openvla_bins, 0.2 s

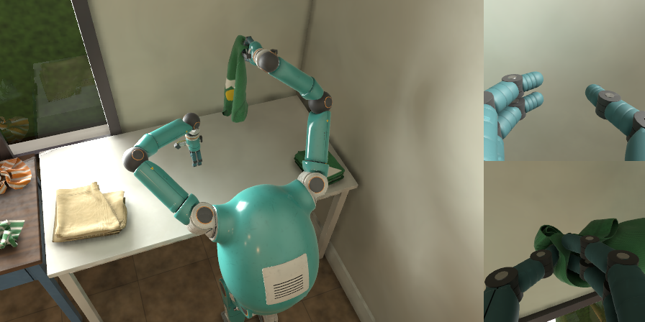R 17 -455 1639, -34 -45 83, 7 86 50, 0, tips 0 -9 146, 12 5 147, -12 5 147. L -216 -10 1862, -4 65 76, -38 -71 59, 42, tips 0 30 146, 12 -29 147, -12 -29 147. Base. Camera 1608, 4 -65 -76

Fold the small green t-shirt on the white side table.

129 132 129 124 128 131 0 128 128 128 128 128 128 128 128 128 128 128 128 128 128 128 84 128 128 128 128 128 128 128 128 128 128 128 128
